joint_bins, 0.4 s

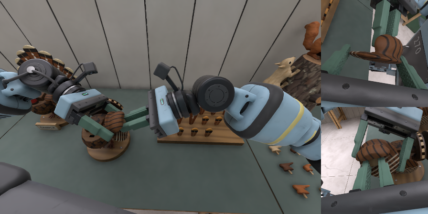R joints 104 19 -72 110 110 -45 -31, 361 143 233, -32 87 -38, 94 34 0, 15. L joints 101 76 -68 127 -37 59 -31, 361 170 215, -17 -88 -45, -87 -8 49, 87. Torso joints 371. Base. Head 13 46. Camera 205 18 474, 68 16 -72, 23 -97 0

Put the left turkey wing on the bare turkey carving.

127 128 129 127 129 127 126 81 128 128 128 128 128 128 128 178 128 128 128 128 128 128
